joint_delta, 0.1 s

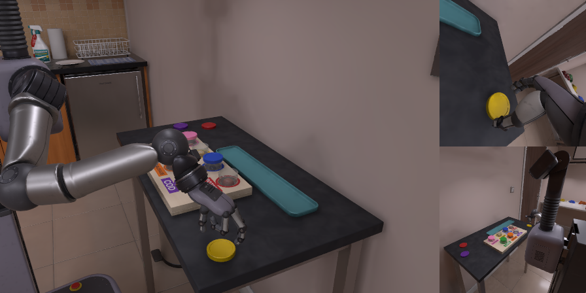R joints 138 126 61 98 45 75 -145, 295 -617 905, 0 0 -100, 52 -86 0, 65, tips 12 0 105, 20 78 105, 5 78 105, -8 34 55. Torso joints 756. Base. Camera -11 -1090 1336, 50 77 -40, 83 -55 -2

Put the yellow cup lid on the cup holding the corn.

R499505479489485481516501t500500500i500500500m500501500r500500500 B500500500
